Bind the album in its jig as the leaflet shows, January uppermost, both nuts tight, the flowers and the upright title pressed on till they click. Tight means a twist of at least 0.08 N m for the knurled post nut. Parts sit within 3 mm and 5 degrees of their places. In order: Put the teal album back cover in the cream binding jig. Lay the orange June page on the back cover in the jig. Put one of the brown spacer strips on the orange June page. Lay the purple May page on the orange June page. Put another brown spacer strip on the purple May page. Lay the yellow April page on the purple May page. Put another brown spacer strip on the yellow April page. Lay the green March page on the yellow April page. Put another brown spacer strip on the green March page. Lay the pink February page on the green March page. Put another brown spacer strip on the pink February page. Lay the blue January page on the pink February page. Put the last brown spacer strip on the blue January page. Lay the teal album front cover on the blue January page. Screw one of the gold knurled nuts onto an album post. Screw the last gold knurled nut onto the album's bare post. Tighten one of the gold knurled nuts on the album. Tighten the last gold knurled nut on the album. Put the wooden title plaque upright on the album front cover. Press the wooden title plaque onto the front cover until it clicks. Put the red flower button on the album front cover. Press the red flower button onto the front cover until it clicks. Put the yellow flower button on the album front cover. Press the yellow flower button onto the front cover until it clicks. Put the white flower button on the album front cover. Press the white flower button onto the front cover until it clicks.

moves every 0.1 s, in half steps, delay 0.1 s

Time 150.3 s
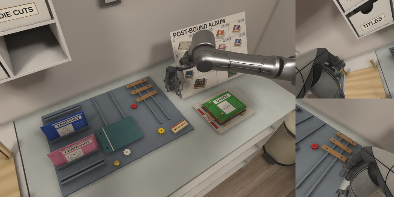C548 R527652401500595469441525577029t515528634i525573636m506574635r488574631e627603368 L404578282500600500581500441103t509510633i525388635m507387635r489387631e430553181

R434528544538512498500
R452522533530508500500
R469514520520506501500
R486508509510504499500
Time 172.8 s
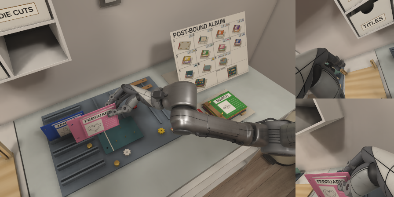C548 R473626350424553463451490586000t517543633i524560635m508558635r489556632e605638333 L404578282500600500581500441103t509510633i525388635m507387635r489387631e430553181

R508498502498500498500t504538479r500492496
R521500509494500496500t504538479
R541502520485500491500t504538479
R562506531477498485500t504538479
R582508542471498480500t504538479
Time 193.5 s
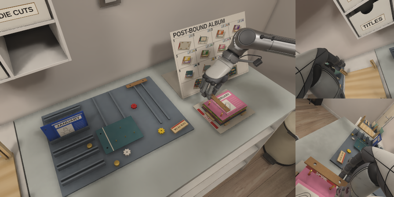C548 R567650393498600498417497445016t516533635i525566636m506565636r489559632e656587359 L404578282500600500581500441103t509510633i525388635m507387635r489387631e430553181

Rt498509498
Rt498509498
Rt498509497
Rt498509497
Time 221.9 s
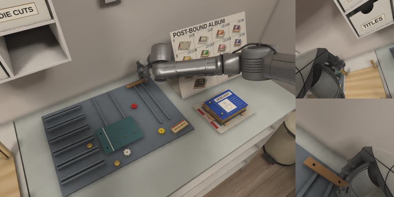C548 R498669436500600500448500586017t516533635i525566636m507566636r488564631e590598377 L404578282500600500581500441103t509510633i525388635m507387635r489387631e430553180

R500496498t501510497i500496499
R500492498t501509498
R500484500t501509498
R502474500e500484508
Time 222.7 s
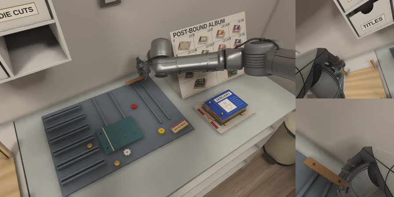C548 R498662436500600501448500586016t516534635i525567636m507567636r489560631e592594379 L404578282500600500581500441103t509510633i525388635m507387635r489387631e430553180

hold
hold
hold
hold
hold
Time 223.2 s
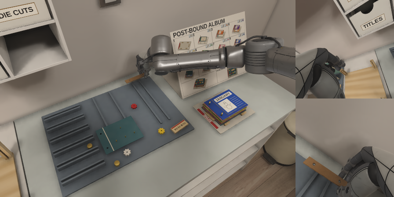C548 R498660436500600500448500586016t516534635i525567636m507567636r489560631e592593379 L404578282500600500581500441103t509510633i525388635m507387635r489387631e430553180

R500496498
hold
R500498498
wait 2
R507490488494498502500
R515482475486496503500
R524470459476494503500
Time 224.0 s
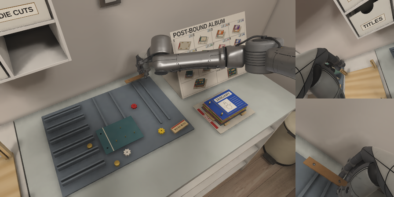C548 R498660435500600499448501585016t516534635i525567636m507567636r489560631e593593380 L404578282500600500581500441103t509510633i525388635m507387635r489387631e430553180

R531460442466492506500
R538452428458488506500
R544444419452486509500
R546444417450484509500
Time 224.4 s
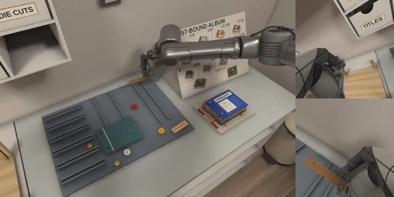C548 R504652422496597476442517580016t516534635i525567636m507567636r489560631e604586382 L404578282500600500581500441103t509510633i525388635m507387635r489387631e430553180

R546448419452482507500e546452507
R548460429464478506500
R551470445476472509500
R556486461491464511500
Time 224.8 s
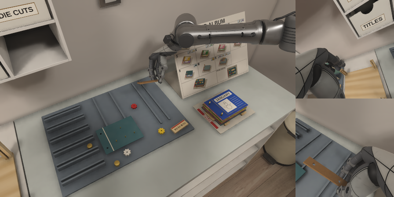C548 R513641405496585448431536563016t516534635i525567636m507567636r489560631e616576384 L404578282500600500581500441103t509510633i525388635m507387635r489387631e430553180

R561498473505458512500
R561506481513454513500
R563510484517454515500
R563512486519454515500i499494499
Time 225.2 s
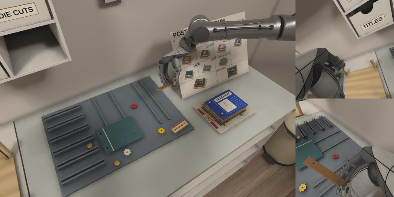C548 R526640398505586449412528539016t516534635i525567636m507567636r489560631e627572382 L404578282500600500581500441103t509510633i525388635m507387635r489387631e430553180

R563512486519454515500
R563512486519454515500
R563512484519454515500
R563512484519454513500
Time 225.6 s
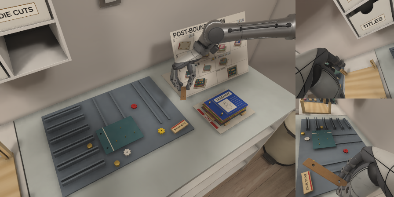C548 R540644397509594466401513510016t516534635i525566636m507567636r489560631e637568378 L404578282500600500581500441103t509510633i525388635m507387635r489387631e430553180

R563512484519454513500
R563512486519454515500
R563512486519454515500
R559510487517458513500
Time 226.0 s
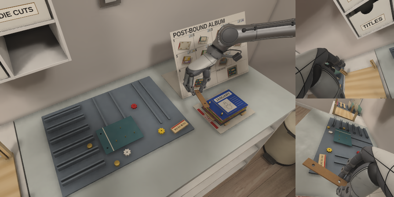C548 R554647394507598483403502476016t516534635i525566636m507567636r489560631e646564374 L404578282500600500581500441103t509510633i525388635m507387635r489387631e430553180

R551510487515464511500
R539508490512474507500e512490493
R528504492508482504500
R516500495504488502500
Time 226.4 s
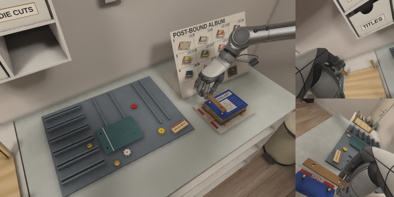C548 R565650393500600496413499451016t516534635i525566636m507567636r489560631e652561371 L404578282500600500581500441103t509510633i525388635m507387635r489387631e430553181

R506500498
R504500498
hold
hold
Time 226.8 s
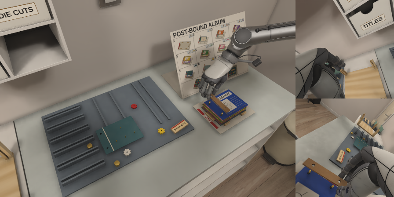C548 R567650393499600498415499447016t516534635i525566636m507567636r489560631e653560370 L404578282500600500581500441103t509510633i525388635m507387635r489387631e430553181

hold
R500500496
R500502498498500500500
R500504498
R500508498496500500500
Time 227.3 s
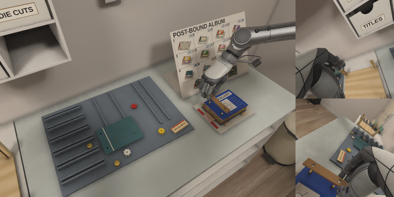C548 R567651393500600497415498447016t516534635i525566636m507567636r489560631e653561370 L404578282500600500581500441103t509510633i525388635m507387635r489387631e430553181

R500512498496502500500
R500516498
R500516498
R500514498
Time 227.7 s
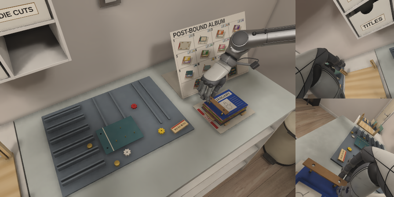C548 R566654393499600495415497448016t516534635i525566636m507567636r489560631e652565370 L404578282500600500581500441103t509510633i525388635m507387635r489387631e430553181

R500514498
R502512498
R502508498
R500506498
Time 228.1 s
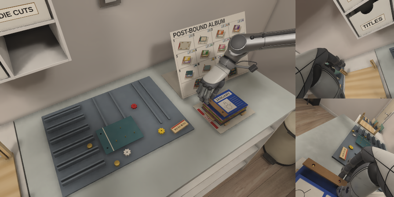C548 R567658393500600495415497448016t516534635i525566636m507567636r489560631e652568370 L404578282500600500581500441103t509510633i525388635m507387635r489387631e430553181

R500504498
R500502498
hold
hold
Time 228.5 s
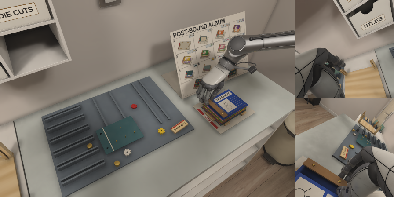C548 R566659393499600495415497448016t516534635i525566636m507567636r489560631e652569370 L404578282500600500581500441103t509510633i525388635m507387635r489387631e430553181

R502498496
hold
Rt502506498i499496498m500497499
R500498498500500502500t501502500i500499500m500499500
Rt500499500i500501500m500501500
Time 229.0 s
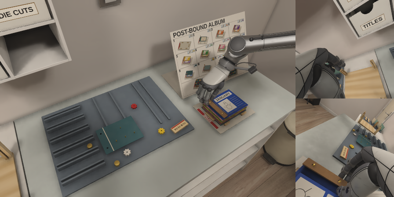C548 R566659393499600495415497448016t516534635i525566636m507567636r489560631e652569370 L404578282500600500581500441103t509510633i525388635m507387635r489387631e430553181

R502496498500500502500r500501500
Ri500501500m500501500r500502500
Rt500499500i500501500m500501500r500502500
R500496498t500497500i500503500m500503500r500504500
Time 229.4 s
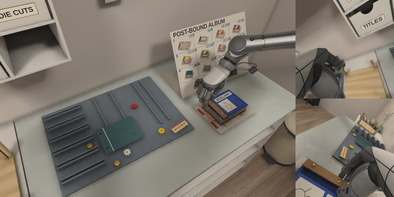C548 R566659393498600495415496448019t516532635i525568636m507568636r488561631e652569369 L404578282500600500581500441103t509510633i525388635m507387635r489387631e430553181

R500492498t499496500i500505500m500505500r500508500
R500486496m500503499r500509500
R502474496t500499499i500502499
R502464496i500500499
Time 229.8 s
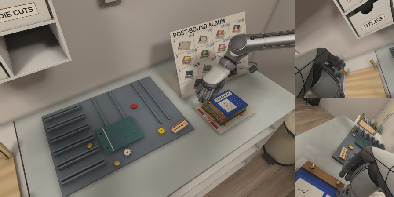C548 R566657393498600495415496448027t515529635i525572636m507572636r488569631e652568369 L404578282500600500581500441103t509510633i525388635m507387635r489387631e430553181

R502464496m499500500
R500470498
R500482498
hold
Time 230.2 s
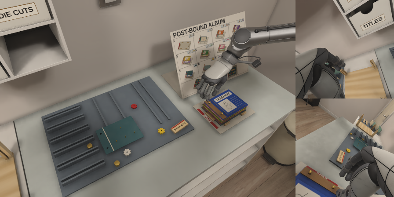C548 R566650393498600495415496448027t515529634i525572635m506572635r488572631e653562370 L404578282500600500581500441103t509510633i525388635m507387635r489387631e430553181

hold
hold
Rt499493502i500511501m500504501r500501500
Rt495470502i501536497m501524500r500514501
Rt492447491i500555485m501549491r500539496
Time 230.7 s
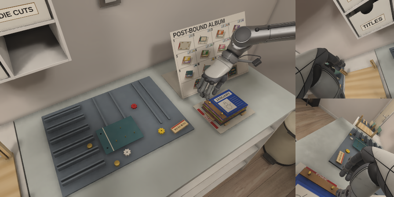C548 R566650393498600495415496448030t515527634i525575636m506573635r488572631e653562370 L404578282500600500581500441103t509510633i525388635m507387635r489387631e430553181

Rt493449483i499553477m500558479r500554487
Rt496463480i499532482m500539482r500552478
Ri500515489
Rt499492493i500505496m500509493
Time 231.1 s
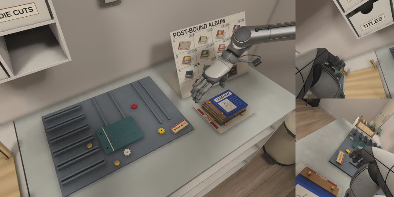C548 R566650392498600495415496448104t506468621i525638616m507634619r488629619e653562370 L404578282500600500581500441103t509510633i525388635m507387635r489387631e430553181

Rr500505496
R498496498t500500499i500498502m500498502r500498502
R488496495500506502500t500503502i500494506m500492508r500493506
R471496490502514504500t501508505i500491508m500489510r500490509
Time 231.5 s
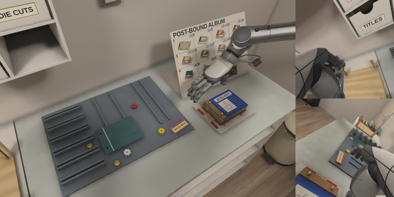C548 R566650393498600495415496448104t506461615i525642612m507641614r488642610e653562370 L404578282500600500581500441103t509510633i525388635m507387635r489387631e430553181

R449494485506524506500t501508508i500490509m500489509r500490509e492494506
R431490482509532510500t501511509i500490509m500489508r500490509e488494509
R423490480509536512500t501512507i500489508m500495504r500495504e488496509
R423490478509536512500t501509504i500494504m500496503r500494504e484510509
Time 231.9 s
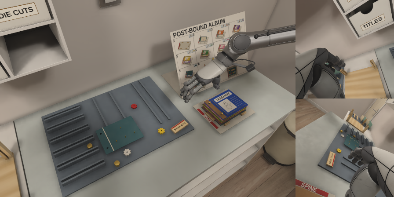C548 R556649390494600499407494463104t507471623i525630623m507627626r488629621e652561371 L404578282500600500581500441103t509510633i525388635m507387635r489387631e430553181

R418490472509534514500t500504502i500499500m499500500e495570490
R408488469509538516500t499496498i500498501m500498501e498650462
R404490471511544515500i500499501e481698439
R400492473511548515500t500500499i500498502
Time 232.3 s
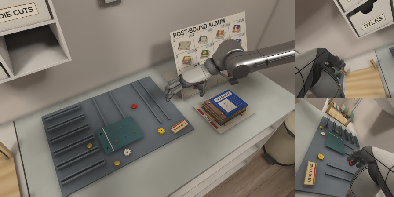C548 R537648385487599506401488488104t507478627i525624627m506624628r488623625e650576368 L404578282500600500581500441103t509510633i525388635m507387635r489387631e430553181

R394494470511552513500t501504501
R392502464507554510500t501504501
R396512458500554506500t500502501i500498501m500499501
R403522453494552500500t500499500i499500500m500500501
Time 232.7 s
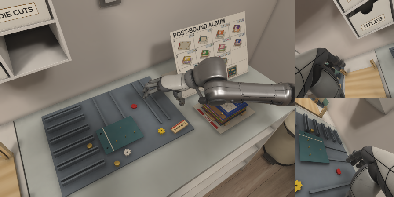C548 R515648380484597517405480525104t507479627i525622629m507623629r488623625e633617353 L404578282500600500581500441103t509510633i525388635m507387635r489387631e430553181

R411528451490552497500t499500500i500499500m500501500
R413532449486552495500t500504502i500498501m500499500
R415534449486550495500t500506502i500497501
R423532452488546495500t500505501
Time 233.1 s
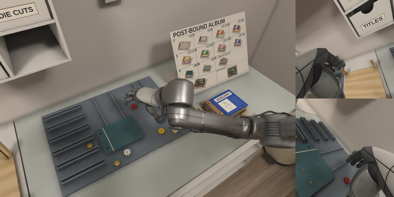C548 R495654370491599513422485561104t508480628i525621630m507623630r488623625e601636336 L404578282500600500581500441103t509510633i525388635m507387635r489387631e430553181

R431530456488542495500t499503500
R446522465490534495500t500496498i500504498m500501499e414496473
R463516476494524496500e444486503
R479508487496514498500i500503499m500501500e469488516
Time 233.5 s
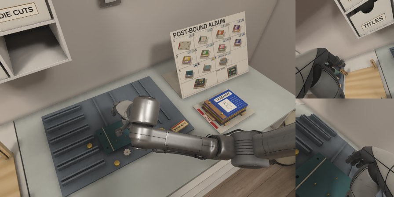C548 R480661360498600504445495583104t508484629i525620630m507622630r488623625e578639325 L404578281500600500581500441103t509510633i525388635m507387635r489387631e430553181

R492502494498506500500e485490517
R500500500e495494512
hold
hold
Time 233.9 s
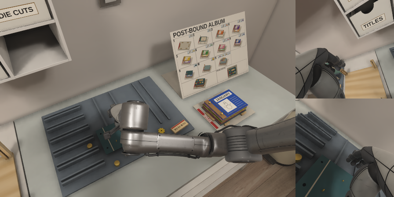C548 R476662358499600503450497587104t508480627i525623629m507623629r488623625e574637327 L404578282500600500581500441103t509510633i525388635m507387635r489387631e430553180

hold
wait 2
R504500502
hold
hold
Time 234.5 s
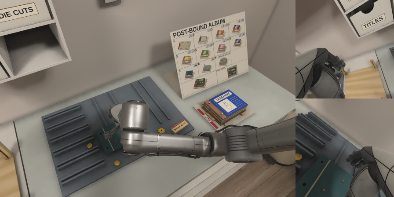C548 R476662358499600503450497587104t508480627i525623629m507623629r488623625e575638327 L404578282500600500581500441103t509510633i525388635m507387635r489387631e430553180

hold
R504502500
R504504502
R502508502498502500500
R502514502
